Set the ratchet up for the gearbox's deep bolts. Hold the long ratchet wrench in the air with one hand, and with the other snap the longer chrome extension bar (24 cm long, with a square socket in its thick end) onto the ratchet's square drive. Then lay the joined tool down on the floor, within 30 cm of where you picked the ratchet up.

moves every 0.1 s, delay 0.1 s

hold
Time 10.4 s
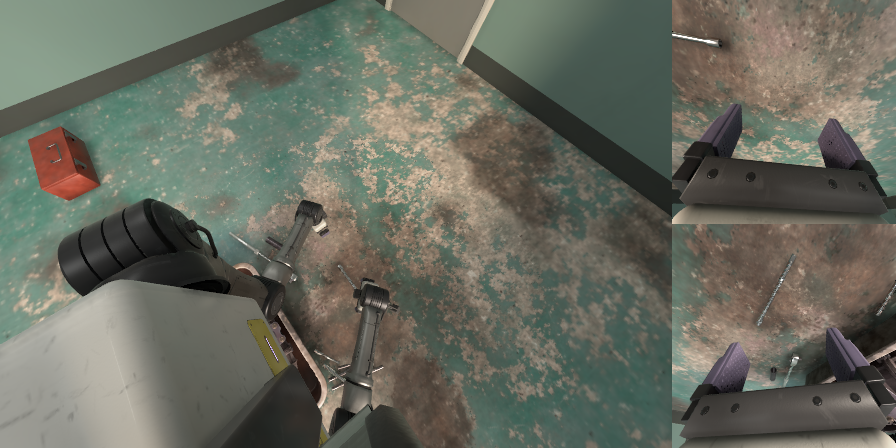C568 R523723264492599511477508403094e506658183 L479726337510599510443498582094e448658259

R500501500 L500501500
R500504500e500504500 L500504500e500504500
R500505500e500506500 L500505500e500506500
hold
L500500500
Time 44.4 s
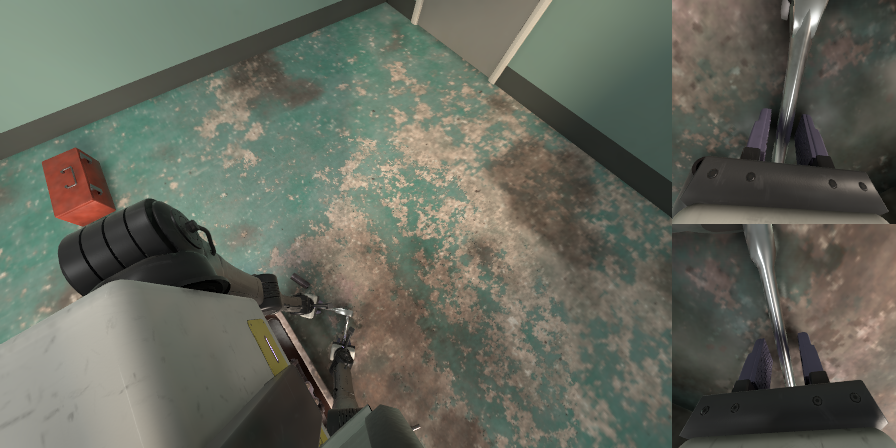C568 R506782216508596528598498481034e505658185 L477782256535594499481506402032e447658260

L499500500
R500499501
R502498501501501499500e500502486 L499499503
R501495499e500503474 L500496502
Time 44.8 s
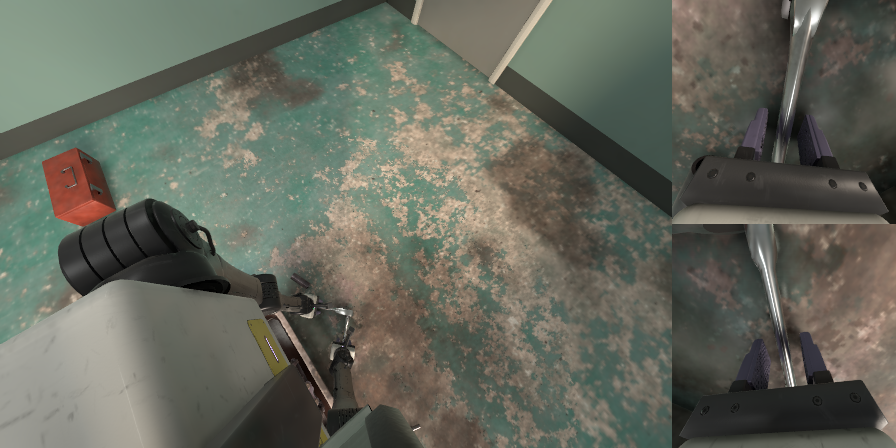C568 R506781217508596528598497481039e505658185 L477782256535594499481506402039e446658260

R499494497499500500500e501502472 L498494498
R498494497 L498493496
R499492498 L498492499
R500484499 L498484502
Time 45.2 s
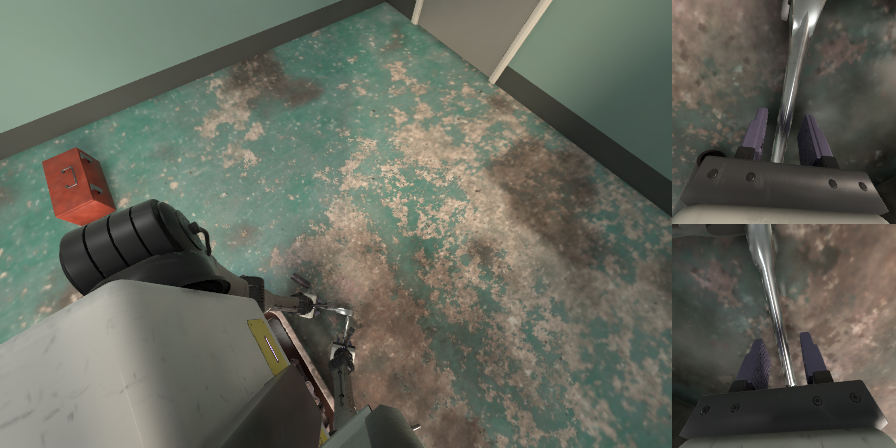C568 R507779216508596527598497480039e506659175 L476779256535594499481506402039e437658259

R500476498501500500517 L497476502500500500517e453495508
R497469494 L494469499e451492510
R496465493 L492466498
R498463493 L492464498
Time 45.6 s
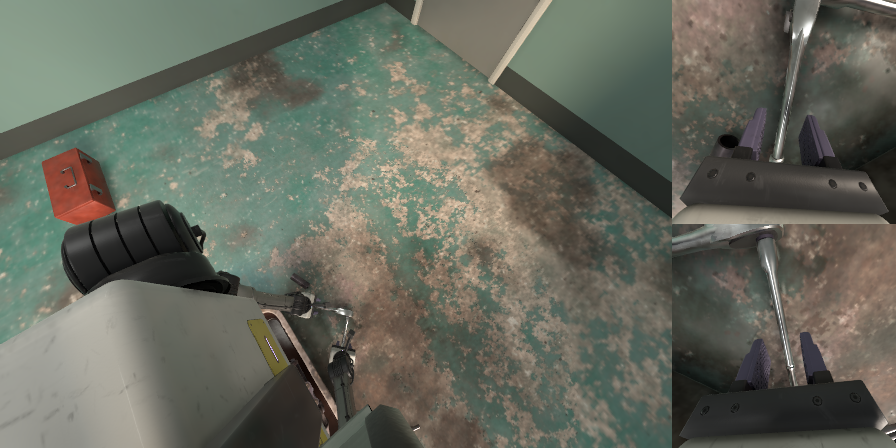C568 R506767215508596528598497481039e510658157 L475768256535594499481506402047e418656261

R499465496 L494465500
R501472497500500500500 L497471502
R501480499 L498480502
R501490500 L499490502
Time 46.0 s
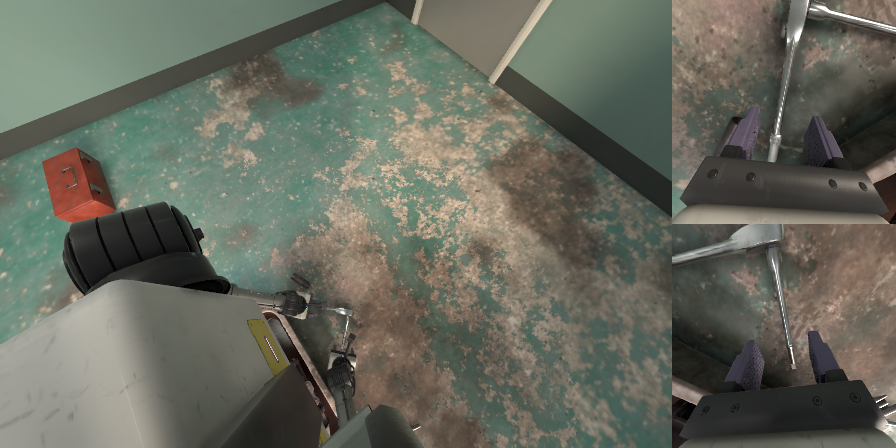C568 R505754212508596527598497481056e514654142 L472754256535594499481506402056e402651264

R501497500
hold
hold
hold
hold
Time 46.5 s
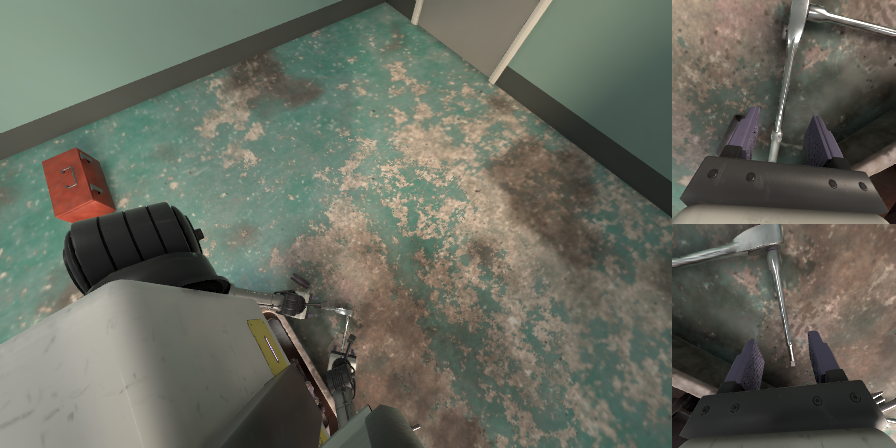C568 R505752212508596528598497481056e514653140 L472753256535594499481506402056e400650264

hold
hold
hold
hold
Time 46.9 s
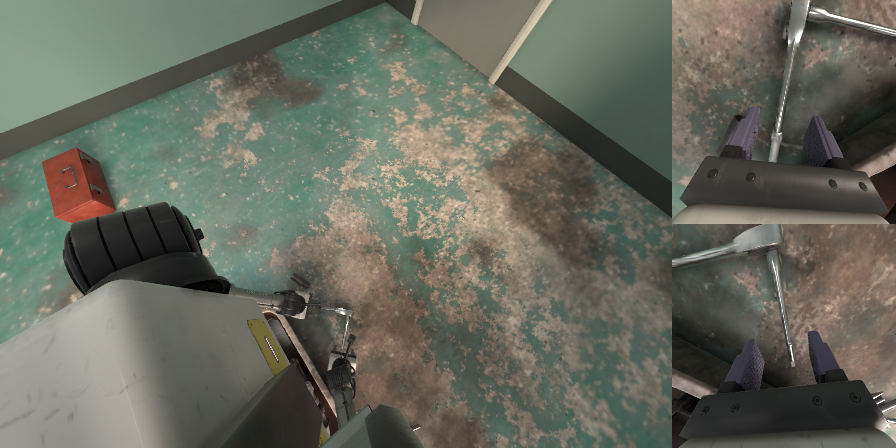C568 R505752212508596528598497481056e515653140 L472753256535594499481506402056e400650264

hold
hold
hold
hold
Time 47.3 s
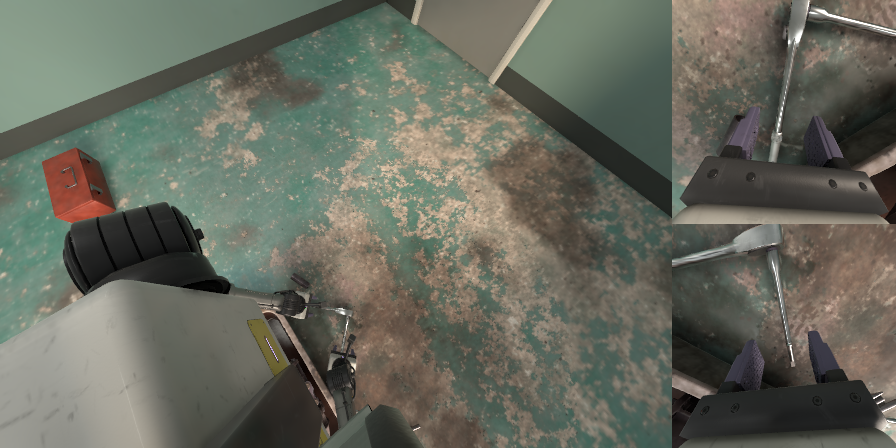C568 R505752212508596528598497481056e514653140 L472753256535594499481506402056e400650264

done
